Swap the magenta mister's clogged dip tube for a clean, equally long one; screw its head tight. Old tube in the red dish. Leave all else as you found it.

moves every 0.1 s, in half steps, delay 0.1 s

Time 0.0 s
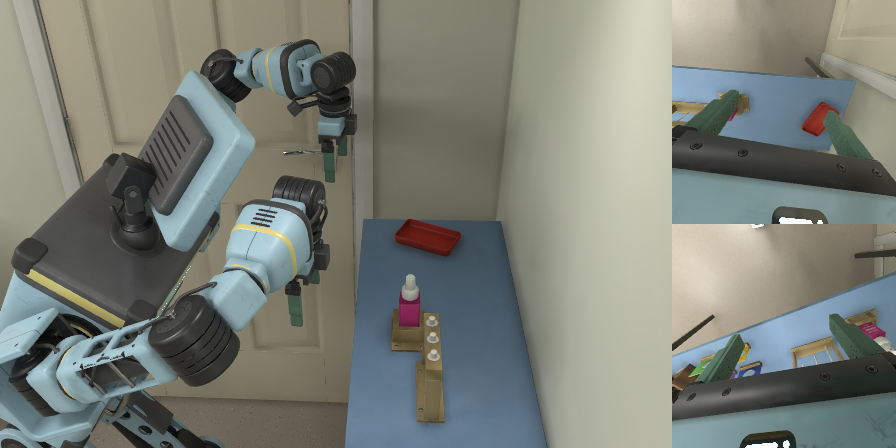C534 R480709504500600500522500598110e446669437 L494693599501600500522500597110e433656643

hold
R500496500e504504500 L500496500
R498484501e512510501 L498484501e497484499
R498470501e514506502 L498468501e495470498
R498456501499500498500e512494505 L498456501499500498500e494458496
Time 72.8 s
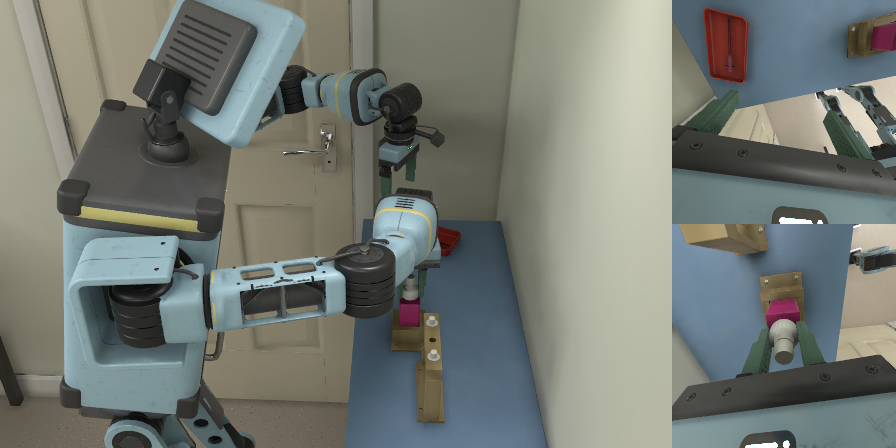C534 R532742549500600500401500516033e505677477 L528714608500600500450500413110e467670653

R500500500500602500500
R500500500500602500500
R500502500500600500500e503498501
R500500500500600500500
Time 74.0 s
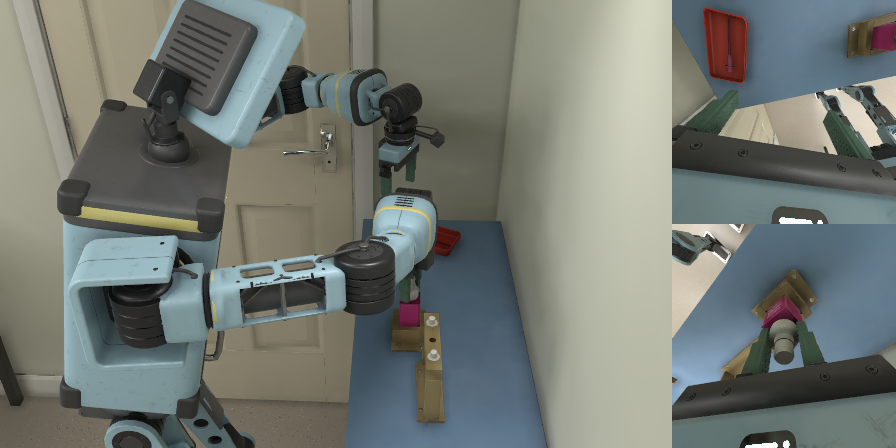C534 R531742549500600500565500576034e505675478 L528714608500600500450500413110e467670653

R504500498500560500505
R506500495500540500500
R503500496500522500500
hold
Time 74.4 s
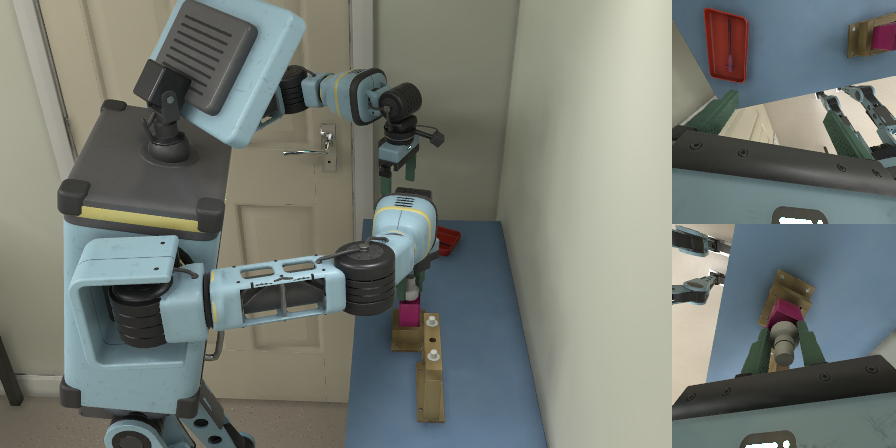C534 R531742549500600500585500552033e505676478 L528714608500600500450500413110e467670653

R503500496500506500505
hold
hold
R503500496500530500490e498492501
R501500497500550500500
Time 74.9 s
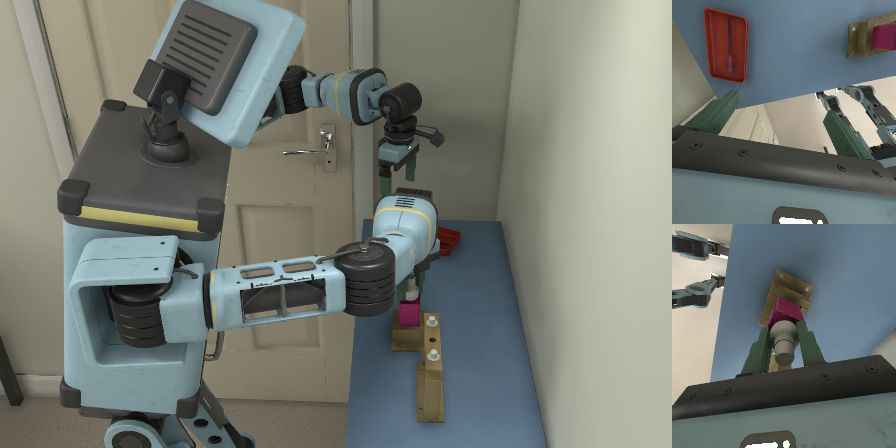C534 R532742549500600500588500548033e505675478 L528714608500600500450500413110e467670653

R501500497500546500500
hold
hold
hold
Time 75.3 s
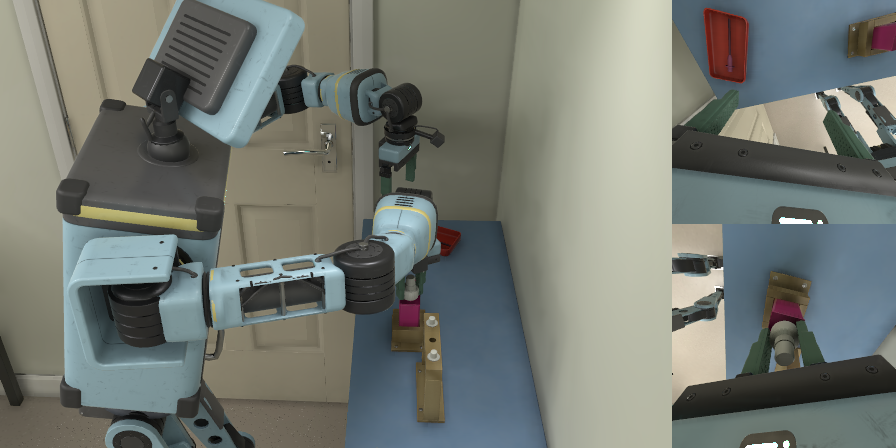C534 R532742549500600501593500536033e505675478 L528714608500600499450499413110e467670653

R503500496500518500518
hold
hold
R498500501
R498492501500504500540
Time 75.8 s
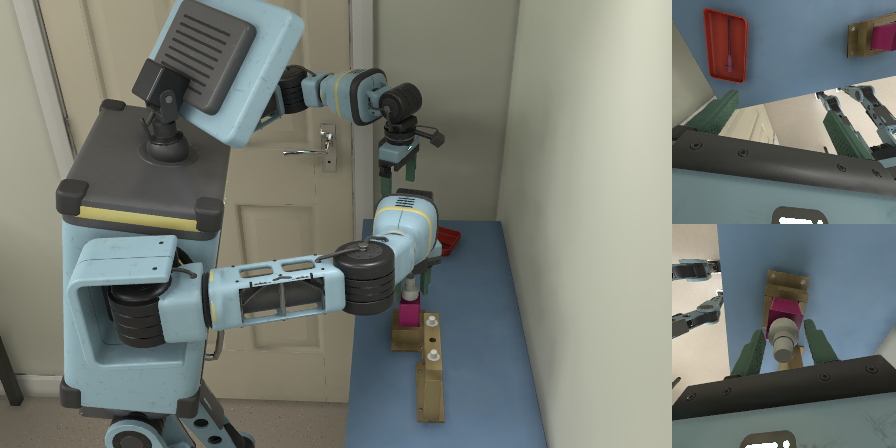C534 R532742548500600500595500530051e505675477 L528714608500600500450500413110e467669653

R500476500500502500540
R500454500500500500540
R500436500500500500531
R496428497
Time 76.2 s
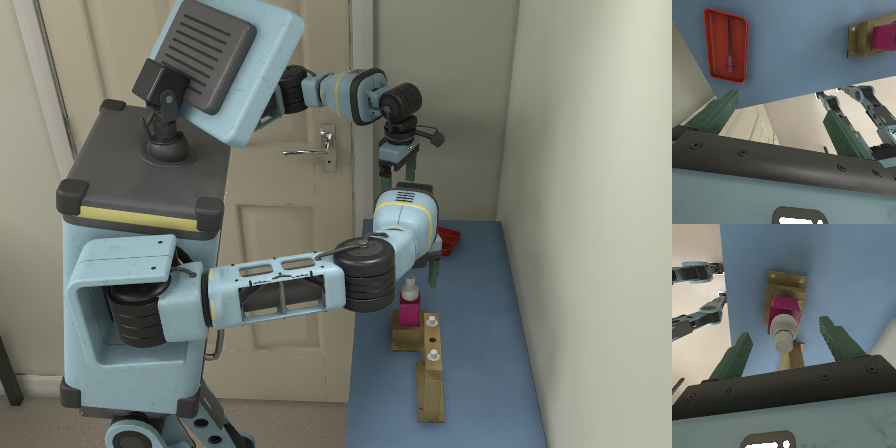C534 R532735549500600501596500529102e505671477 L528714608500600500450500413110e467669653

R490426489e502454486
R481430476498500501500e502452472
R470438462
R466452459
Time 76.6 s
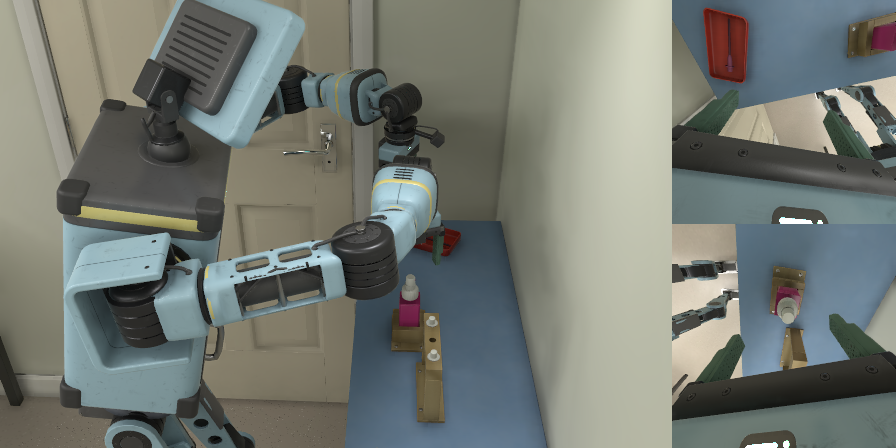C534 R529720545500600500596500529110e506661470 L528714608500600499450499413110e467670653

R472468467
R484482481
hold
R497498499
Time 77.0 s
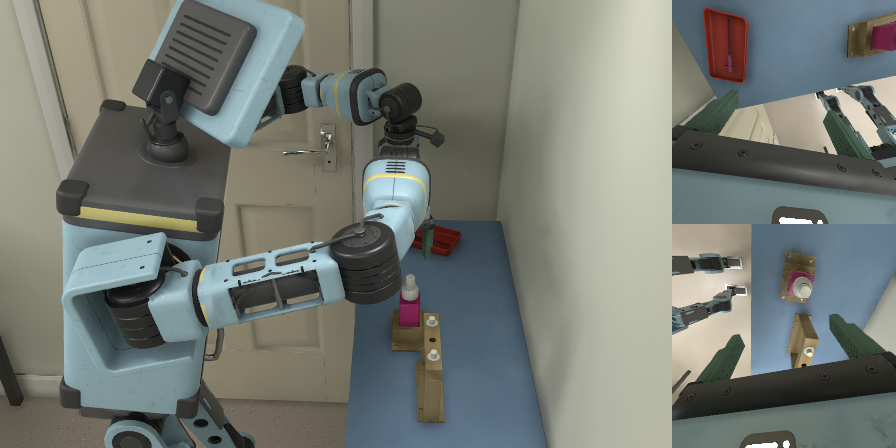C534 R524714539500600500596500529110e506658465 L528714608500600500450500413110e467670653

hold
R500500500
hold
hold
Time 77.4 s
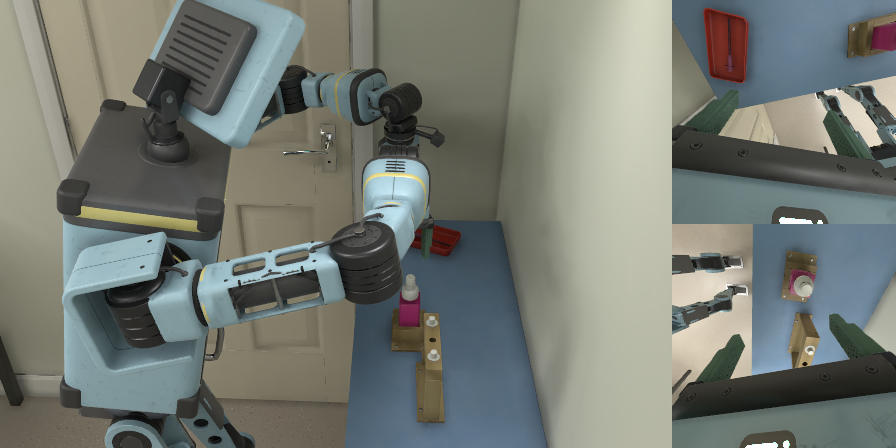C534 R523714539500600500596500529110e506658465 L528714608500600500450500413110e467670653

hold
hold
hold
hold
